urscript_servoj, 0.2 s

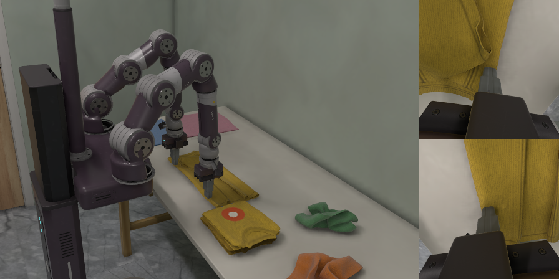R joints -13 34 24 116 -1 6 -77, 362 -121 797, 1 0 -100, 100 2 1, 0. L joints -5 48 -3 133 -1 1 -84, 360 163 797, 0 0 -100, -100 -1 0, 0. Torso joints 674. Base. Camera -316 -1308 1648, 45 79 -42, 87 -48 3
servoj([-0.2226, 0.5909, 0.4120, 2.0271, -0.0212, 0.0997, -1.3423]) # right
rq_move(255) # right
servoj([-0.0872, 0.8432, -0.0532, 2.3211, -0.0094, 0.0254, -1.4632]) # left
rq_move(255) # left
set_torso([0.674])
set_base([0.000, 0.000, 0.0000])

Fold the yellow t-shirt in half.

servoj([-0.2379, 0.5594, 0.4439, 2.0806, -0.0359, 0.0504, -1.3132]) # right
rq_move(254) # right
servoj([-0.0944, 0.8213, -0.0194, 2.3839, 0.0022, -0.0424, -1.4688]) # left
